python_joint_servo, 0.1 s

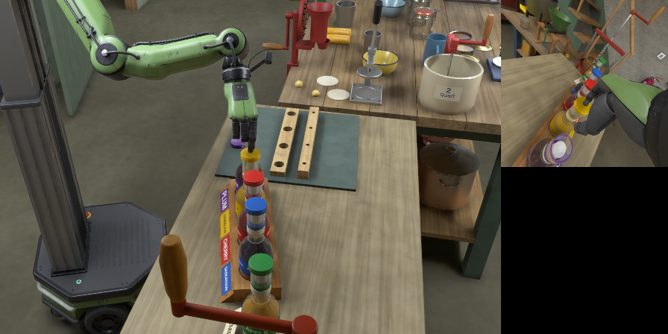R joints 24 42 75 -94 77, 485 -574 245, 2 -4 -100, -5 -100 4, 25, tips 15 19 125, 16 74 125, 6 43 74, -10 40 66. Torso joints 869. Base. Camera 305 -1609 941, 14 79 -59, 98 -18 -1
arm.servo_j([0.423, 0.731, 1.304, -1.644, 1.348])
arm.gripper.move(0.025)
arm.move_thumb(0.015, 0.019, 0.125)
arm.move_index(0.016, 0.074, 0.125)
arm.move_middle(0.006, 0.043, 0.074)
arm.move_ring(-0.010, 0.040, 0.066)
torso.move(0.869)
base.move(0.000, 0.000, 0.000)

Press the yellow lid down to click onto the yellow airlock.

arm.servo_j([0.470, 0.719, 1.259, -1.687, 1.340])
arm.gripper.move(0.026)
arm.move_thumb(0.015, 0.018, 0.125)
arm.move_index(0.015, 0.077, 0.127)
torso.move(0.868)
